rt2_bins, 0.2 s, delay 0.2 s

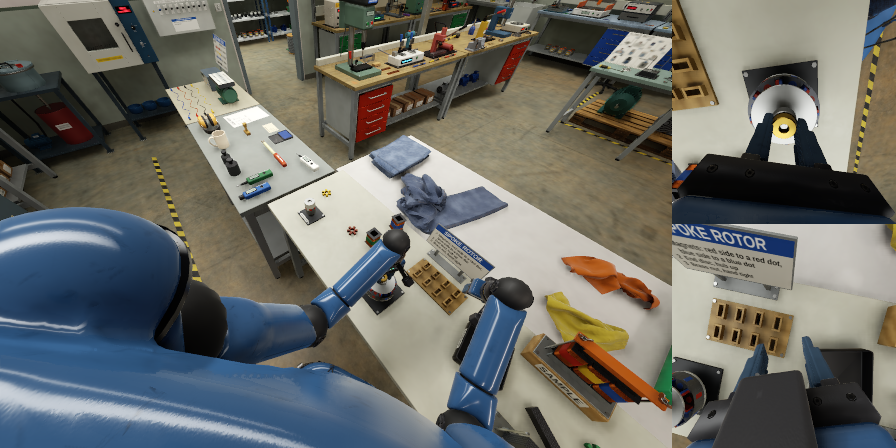R 535 -276 149, 40 -5 -91, -14 -99 0, 50. L 489 17 116, 0 0 -100, -66 75 0, 32. Base. Camera 99 30 862, 57 25 -78, 40 -92 0

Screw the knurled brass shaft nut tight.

0 128 128 128 128 128 128 119 128 128 128 128 128 39 255 128 128 128
